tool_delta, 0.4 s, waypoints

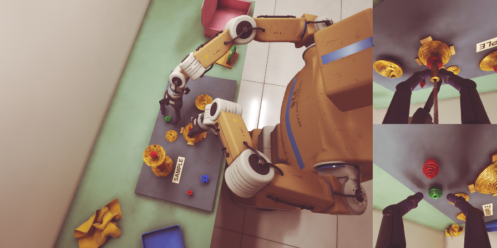R -157 979 435, -32 90 -28, 66 0 -75, 48, tips 0 -32 146, 0 32 147. L -43 935 364, -32 93 21, -55 -1 -83, 13, tips 0 15 146, 0 -15 147. Base. Camera 1853, -7 92 38, 100 8 0

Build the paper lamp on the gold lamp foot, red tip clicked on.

R505501512500500500488t500507500i500493500 L521538477497501492524t500516499i500484499
